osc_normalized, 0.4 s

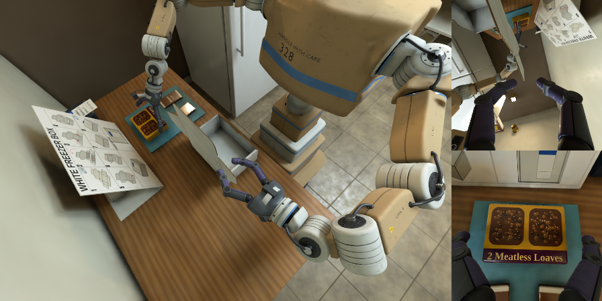R 584 -378 867, 57 -1 -82, -1 -100 0, 126, tips 0 -98 130, 0 98 132. L 530 120 1104, 8 -99 -12, 97 5 26, 34, tips 0 25 146, 0 -25 146. Base. Camera 634 282 1574, -25 -39 -89, -75 66 -8

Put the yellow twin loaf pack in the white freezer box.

[0.022, 0.002, -0.067, 0.000, 0.000, 0.000, -1.00, 0.000, 0.000, 0.000, 0.000, 0.000, 0.000, -0.002, 0.000, 0.001, 0.000, 0.000, 0.000, 0.46, 0.000, 0.000, 0.000, 0.000, 0.000, 0.000, 0.000, 0.000, 0.000]
